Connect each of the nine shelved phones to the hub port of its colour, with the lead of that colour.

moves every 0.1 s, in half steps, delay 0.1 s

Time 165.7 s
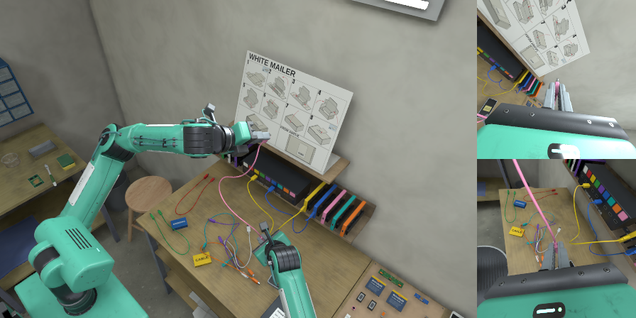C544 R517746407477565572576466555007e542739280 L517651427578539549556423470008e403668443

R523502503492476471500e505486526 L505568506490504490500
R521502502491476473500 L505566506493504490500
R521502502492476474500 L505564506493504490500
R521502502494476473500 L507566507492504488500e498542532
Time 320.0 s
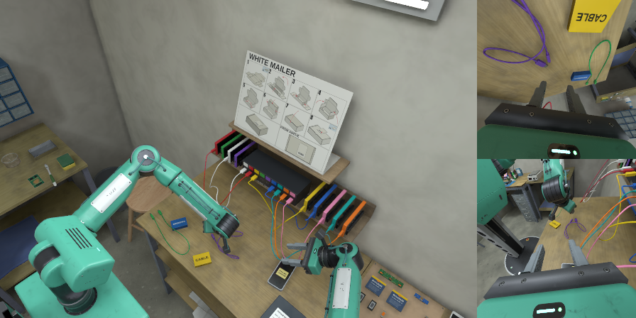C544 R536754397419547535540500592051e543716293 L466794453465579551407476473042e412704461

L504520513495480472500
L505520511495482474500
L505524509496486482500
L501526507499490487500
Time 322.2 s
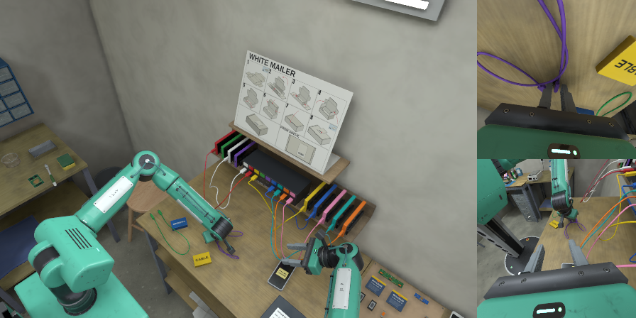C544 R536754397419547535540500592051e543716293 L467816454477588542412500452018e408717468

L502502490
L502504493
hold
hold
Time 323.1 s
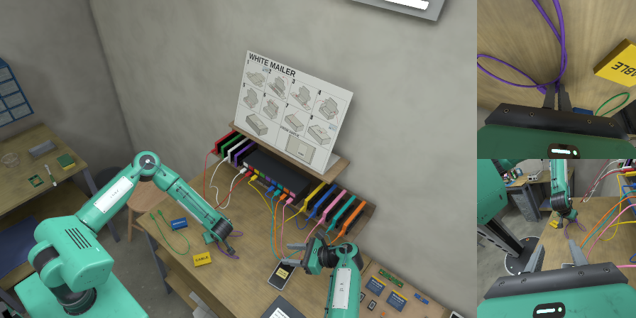C544 R536754397419547535540500592051e543716293 L467816453477588542412500453007e409718467

L501494499
L499486499
L497470500e496480498
L497462500
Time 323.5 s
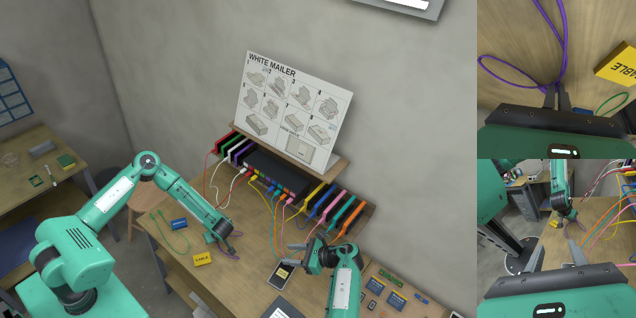C544 R536754397419547535540500592051e543716293 L468815453478588541412500453007e409717467

L497474500
hold
L497498500
hold
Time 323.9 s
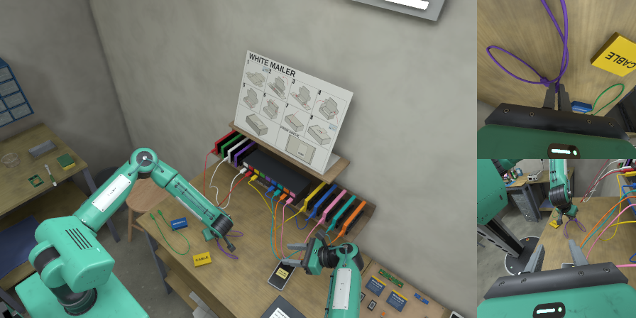C544 R536754397419547535540500592051e543716293 L468809453478588541412500453007e408713467

hold
hold
L497490500
L497478500500502500500
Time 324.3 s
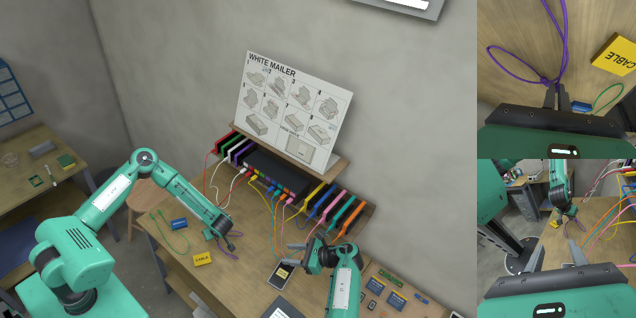C544 R536754397419547535540500592051e543716293 L468809453478588541412500453007e408713467

L499462499500508500500
L499450499500514500500
L499444496500520500500
L500442494500526500500e482460498
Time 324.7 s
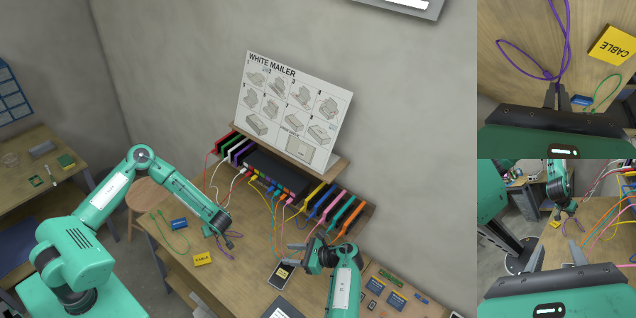C544 R536754397419547535540500592051e543716293 L468802453480588543409500458007e405709468

L500444494500532500500e477458499
L502444493500536500500
L502446493500536500500
L500446494500536500500
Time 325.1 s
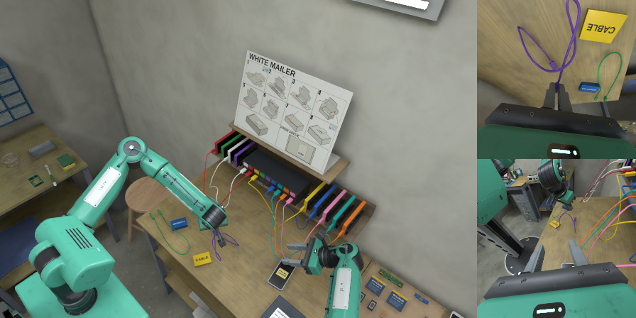C544 R536754397419547535540500592051e543716293 L469789452491588546402500481007e400700468

L500446492500536500500
L500446492500536500500e470470501
L502446490500536500500
L502446490500536500500
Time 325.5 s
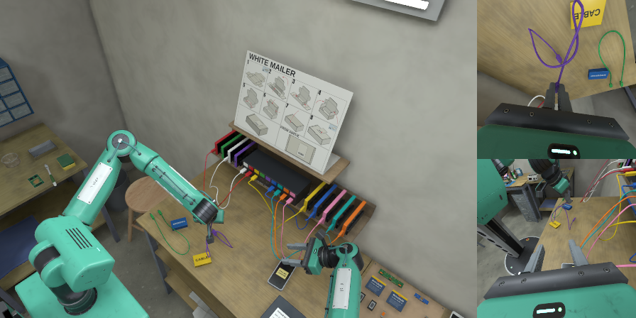C544 R536754397419547535540500592051e543716293 L469778450504588547400500509007e392693468

L502446493500536500500
L502446493500536500500
L500446492500536500500e466482502
L500444489500536500500e465480500
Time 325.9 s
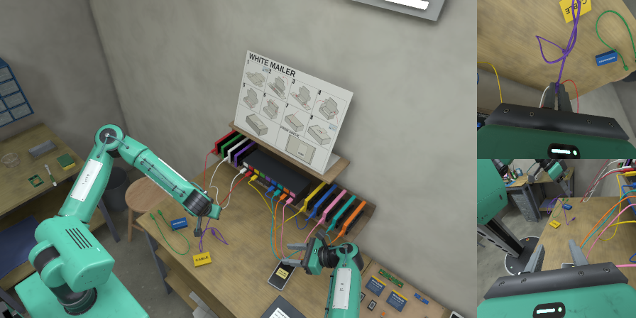C544 R536754397419547535540500592051e543716293 L470766448517588544407500536007e384688469

L500446489500536500500
L499446490500536500500
L499446490500536500500
L500446489500536500500
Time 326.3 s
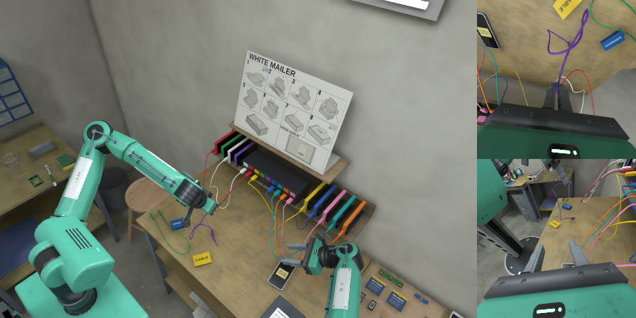C544 R536754397419547535540500592051e543716293 L471754446528588537421500561007e375684470

L500446489500536500500
L500446489500536500500e473496503
L500446489500536500500
L499444487500536500500
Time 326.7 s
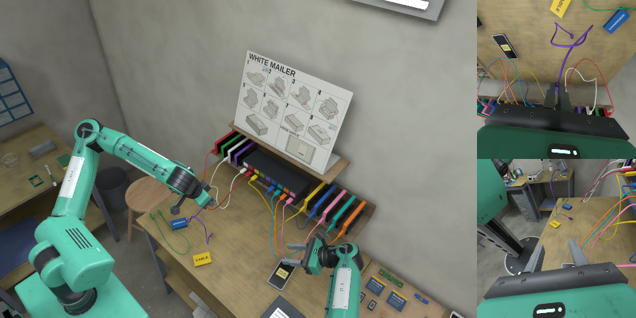C544 R536754397419547535540500592051e543716293 L472742444538588528441500581007e368683471

L497446489500536500500
L497446489500536500500
L497444489500536500500
L499446487500536500500e493502501
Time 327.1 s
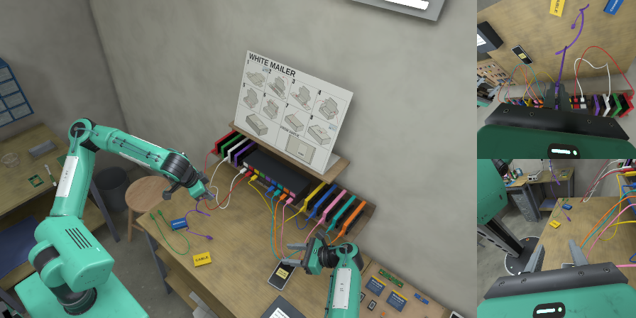C544 R536754397419547535540500592051e543716293 L472730441544588516466500594007e363684472

L499446487500536500500
L496446487500536500500
L496446487500536500500
L497446489500536500500
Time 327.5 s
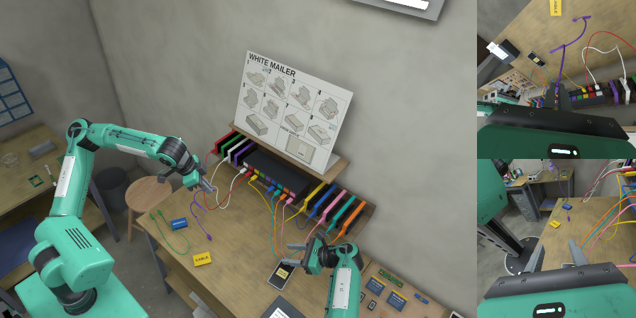C544 R536754397419547535540500592051e543716293 L472718438546589503493500600007e362685473

L499446487500536500500
L496446487500536500500e514498498
L495446489500534500500e514494495
R496498498 L495446489500530500500
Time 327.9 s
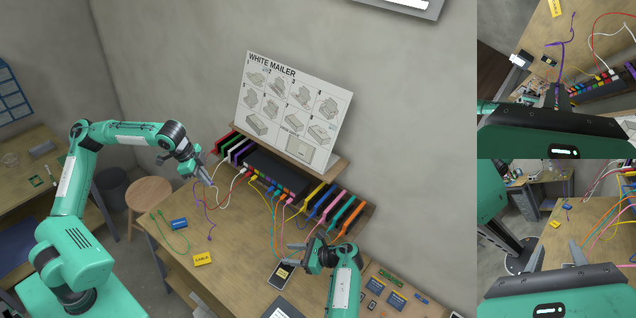C544 R536754397419547535540500592051e543716293 L472706436545589490521500598007e364685473

R490500504 L496448490500522500500
R481502509 L497448494500514500500
R464506520 L497450497500508500500
R447512531 L496448498
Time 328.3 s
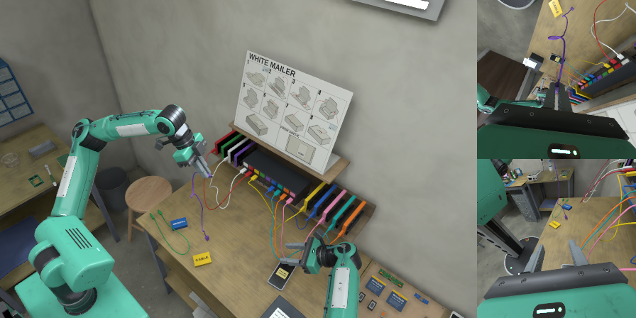C544 R534754398419547535540500592051e543716294 L472694434543589482539500592007e367683471

R430516542e501498530 L496442498e512472481
R419518549e499496537 L497432500e513466476
R415520550e500500541 L496418498e519464471
R415522550e500504547 L496408498e525462465
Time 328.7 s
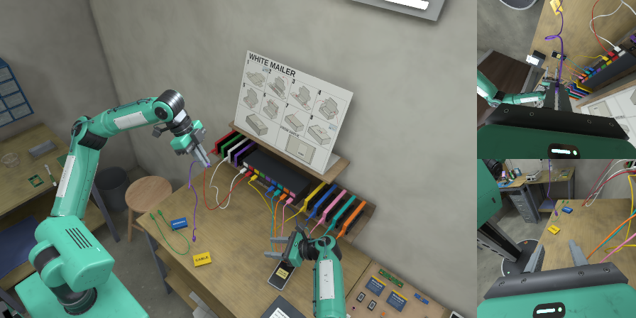C544 R520758407419547535539500592051e543716299 L472681434542589481540501592007e370677467

R414520551e499504551 L499400499e529458458
R412520553e497504555 L499398499e532456453
R421518547501500501500e496506554 L496408498e532460453
R432516539e496506548 L496420498501500499500e530466456
